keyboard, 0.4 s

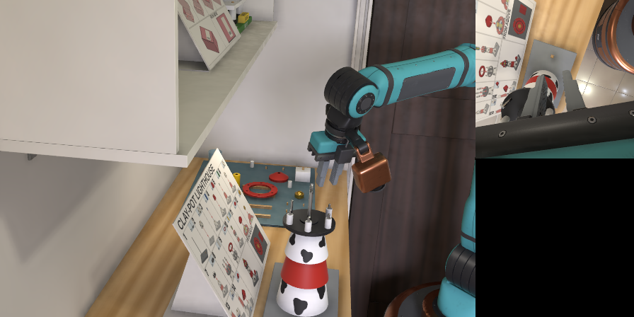R 215 519 1192, -9 96 25, 94 0 35, 23. Camera 1557, 1 37 93, 100 -3 0

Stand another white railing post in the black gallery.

> d2 f21 w90 k5 l2 z17
